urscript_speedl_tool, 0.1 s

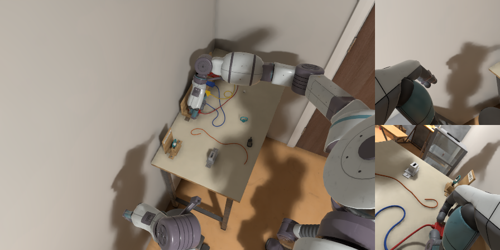R -17 1313 826, -1 100 0, -47 0 -89, 11, tips 31 34 134, 27 76 136, 9 55 79. L -156 1001 221, 0 100 0, 90 0 -44, 119, tips 21 14 152, 30 -130 154, 6 -130 154. Base. Camera 2130, -4 87 50, 100 5 0

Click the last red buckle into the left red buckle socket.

speedl(in_tool([0.139, 0.017, -0.114, 0.00, 0.00, 0.00]), a=5) # right
rq_move(219) # right
set_thumb([0.000, -0.033, 0.001]) # right
set_index([0.006, 0.051, 0.001]) # right
set_middle([0.000, 0.000, 0.011]) # right
speedl(in_tool([0.000, 0.000, 0.000, 0.00, 0.00, 0.00]), a=5) # left
rq_move(0) # left
set_thumb([0.000, 0.000, 0.000]) # left
set_index([0.000, 0.000, 0.000]) # left
set_middle([0.000, 0.000, 0.000]) # left
set_base([-0.005, 0.000, -0.01])
